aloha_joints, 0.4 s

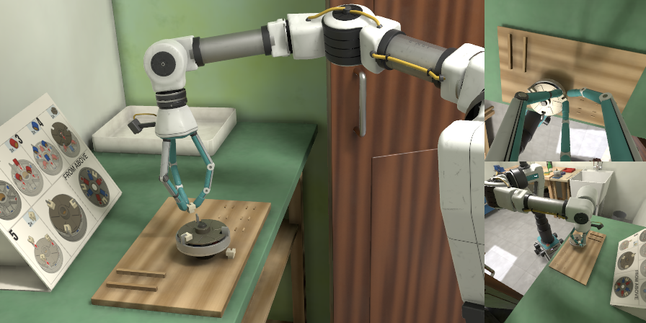R joints 106 17 -108 55 -67 87 -58, 656 -30 102, -12 6 -99, 6 -100 -7, 14, tips 0 -13 199, 10 6 198, -14 9 199. Torso joints 285. Base. Camera -205 874 722, 57 -72 -40, -80 -60 -6
[1.848, 0.292, -1.879, 0.968, -1.163, 1.527, -1.010, 0.08, 0.000, -0.013, 0.199, 0.010, 0.006, 0.198, -0.014, 0.009, 0.199, 0.285, 0.000, 0.000, 0.000]

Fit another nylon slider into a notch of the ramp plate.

[1.895, 0.372, -1.913, 1.132, -1.126, 1.451, -0.606, 0.00, 0.000, -0.011, 0.199, 0.011, 0.006, 0.198, -0.011, 0.006, 0.198, 0.284, 0.000, 0.000, 0.000]
